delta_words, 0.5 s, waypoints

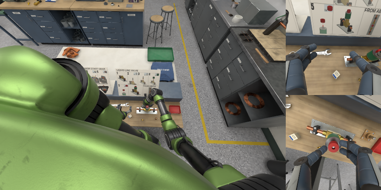R 44 887 323, 1 100 0, 92 -1 38, 30, tips 0 -24 145, 12 23 147, -12 23 146. L -164 835 300, 10 58 81, 99 0 -12, 85, tips 0 52 146, 12 -50 147, -12 -50 147. Base. Head 29 63. Camera 1817, 0 89 45, 100 0 0

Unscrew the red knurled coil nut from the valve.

R left 1 up 1 away 3 cw 70 close 6t500503500i500498500m500498500 L open 1t500500500i500500500m500500500 B500500500
